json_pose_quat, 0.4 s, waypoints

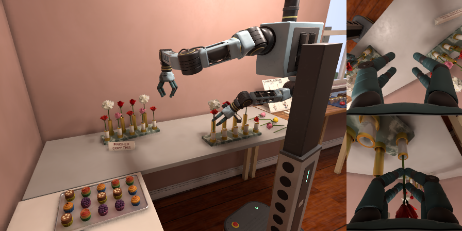R 315 165 958, 61 33 -72, -42 91 5, 0, tips 19 -6 130, 19 7 130, -19 9 131, -19 -9 131. L 491 399 1135, 0 0 -100, 81 59 0, 35, tips 18 25 131, 19 -26 131, -19 -25 131, -19 26 131. Base. Camera -483 1040 1442, 77 -53 -35, -58 -81 -3
{"right": {"position": [0.315, 0.165, 0.958], "rotation": [0.356, -0.191, 0.909, 0.104], "gripper": 0.000, "thumb": [0.019, -0.006, 0.130], "index": [0.019, 0.007, 0.130], "middle": [-0.019, 0.009, 0.131], "ring": [-0.019, -0.009, 0.131]}, "left": {"position": [0.491, 0.399, 1.135], "rotation": [0.000, 0.454, 0.891, -0.002], "gripper": 0.035, "thumb": [0.018, 0.025, 0.131], "index": [0.019, -0.026, 0.131], "middle": [-0.019, -0.025, 0.131], "ring": [-0.019, 0.026, 0.131]}, "base": [0.000, 0.000, 0.000]}

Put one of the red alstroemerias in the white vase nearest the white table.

{"right": {"position": [0.315, 0.163, 0.917], "rotation": [0.354, -0.187, 0.909, 0.112], "thumb": [0.019, -0.004, 0.130], "index": [0.019, 0.004, 0.129], "middle": [-0.019, 0.005, 0.129], "ring": [-0.019, -0.005, 0.129]}, "left": {"position": [0.491, 0.398, 1.135], "rotation": [0.001, 0.454, 0.891, -0.001], "thumb": [0.018, 0.026, 0.131]}}
